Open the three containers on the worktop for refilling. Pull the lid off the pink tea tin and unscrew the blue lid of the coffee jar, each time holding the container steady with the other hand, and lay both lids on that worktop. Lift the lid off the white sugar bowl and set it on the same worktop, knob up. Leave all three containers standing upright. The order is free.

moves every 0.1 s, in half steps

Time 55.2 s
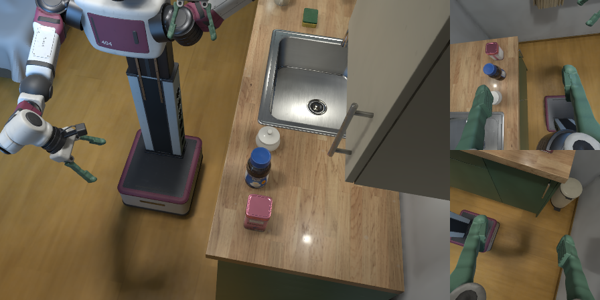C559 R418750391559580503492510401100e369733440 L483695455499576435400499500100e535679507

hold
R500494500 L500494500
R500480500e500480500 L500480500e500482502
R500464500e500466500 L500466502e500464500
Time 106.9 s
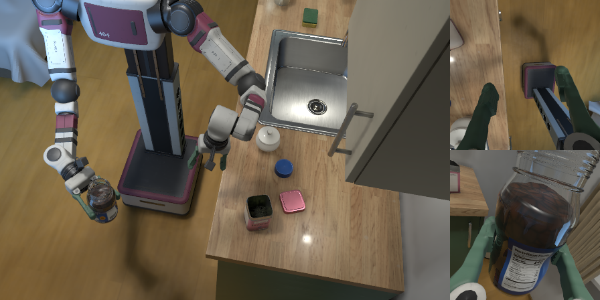C559 R421777367573515434434489425075e377762463 L491768398480598492402479495083e526739451

L404458471474536507500
L404458471472534506500
L404458471470528506500
L404458471468526506500
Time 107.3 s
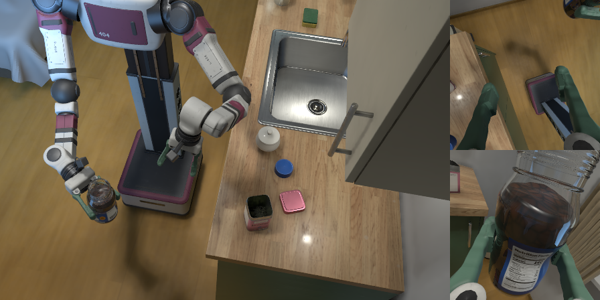C559 R421777367573515434434489425075e377762463 L470759391472593477406478524083e514742442

L402458470466524506500
L402458470466520506500
L404460471468518506500
L402462468468516506500
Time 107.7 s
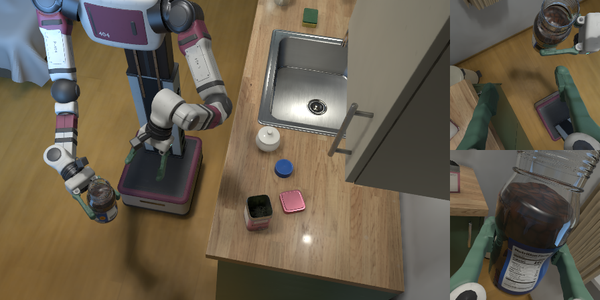C559 R421777367573515434434489425075e377762463 L448750384464584460412484545083e499745435

L402466466467512508500
L404476465469508508500
L416502461476504507500
L430528458484502505500
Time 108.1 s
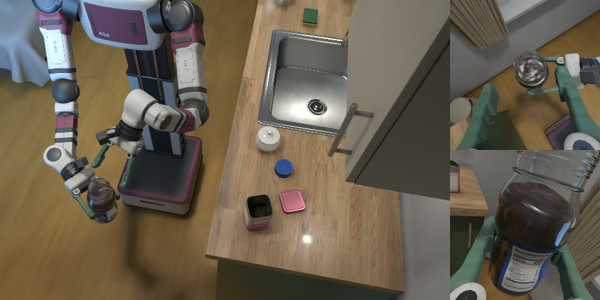C559 R421777367573515434434489425075e377762463 L427746375457572445416491554083e482749433

L456542465
L477542475498500502460
L491530485498500502460
L498518494500500500460
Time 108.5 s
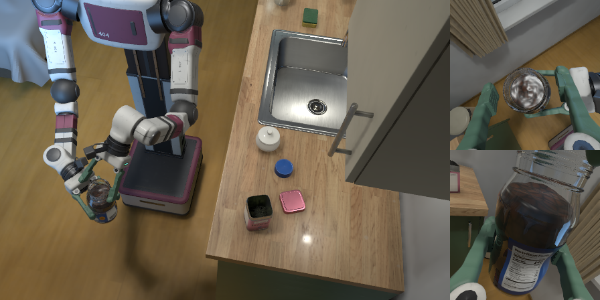C559 R421777367573515434434489425075e377762463 L420754369456569443417491555083e475753436

hold
hold
L500500502500500500460
L500500502500500500460
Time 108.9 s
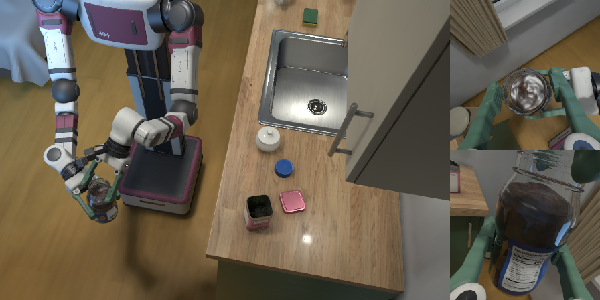C559 R421777367573515434435489425075e377762463 L420755369456570443417491555063e475753436

L500500502500500500460
L500498502500500500490
L500498502500500500490
L500498502500500500490
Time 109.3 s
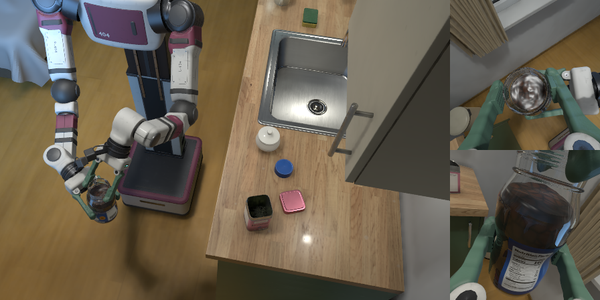C559 R421777367573514434435489425075e377762463 L420755369456570443417492555058e475753436

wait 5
R500498500500500500523
hold
hold
L500500502
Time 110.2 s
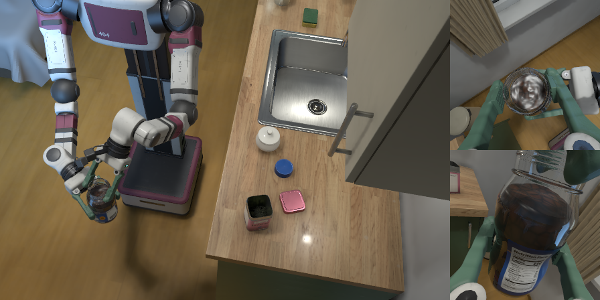C559 R421777367573514434435489425081e377762463 L420755369456570443417492554058e475753436

hold
hold
hold
hold
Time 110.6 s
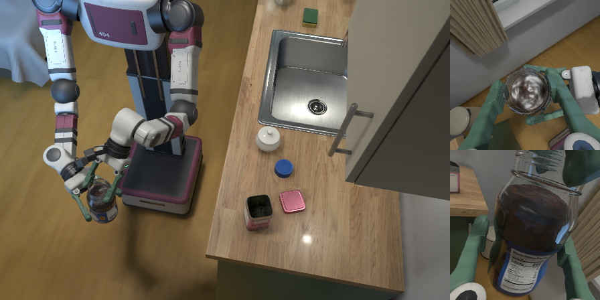C559 R421777367573514434435489425098e377762463 L420755369456570443417492554058e475753436

R498500506
R491498510
R479494521
R462492538
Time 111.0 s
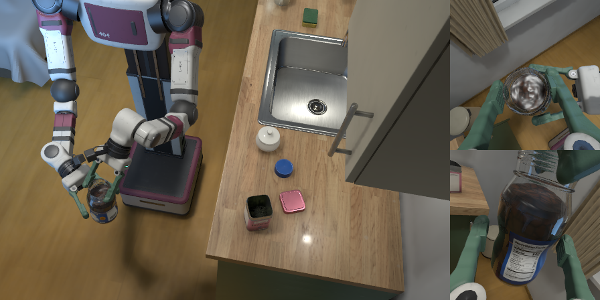C559 R418776370573515434434489425098e375764465 L420755368456570444417491555058e475753436

R447488551 L506498506500500498500
R441486557 L519500511500502492500
R449488549 L543504516501506488500
R466492532 L569508522503506484500
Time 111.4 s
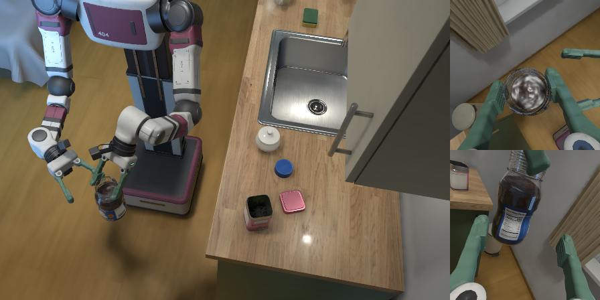C559 R406774381573515433434489425098e368771476 L426756371459573445418497557058e479753436

R485496517 L589512527503502486500
R498498508 L598512530504494492500
R502498502 L600512532502486498500
L600510532500480500500
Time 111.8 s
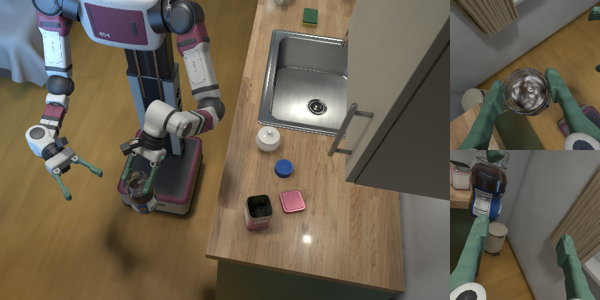C559 R405774382573515434435489425098e366772478 L448759377466576444414500551058e496754441

L600510534500476500500
L598510534500474498500
L600510534500470498500
L602512532500466500500
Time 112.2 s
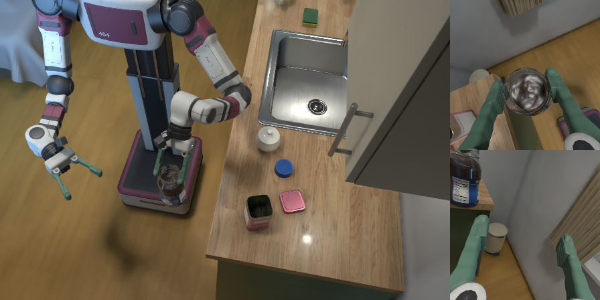C559 R405774382573514434435489425098e366772478 L470761385479576438405500532058e517751451

L600512534502464500500
L600510534502462500500
L600508534500460498500
L598510536500460498500
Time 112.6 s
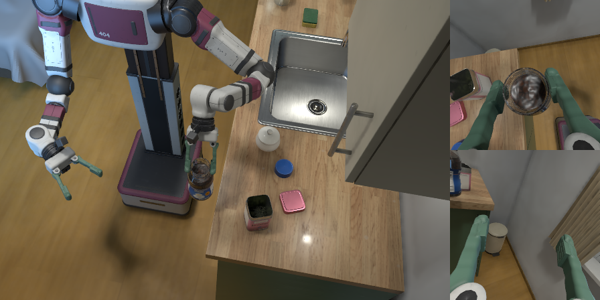C559 R405774382573514434435489425098e366772478 L492764392498576435400500503058e535739465

L598510536500458498500
L600510538502456500500
L600510538502454500500
L600510538500454498500
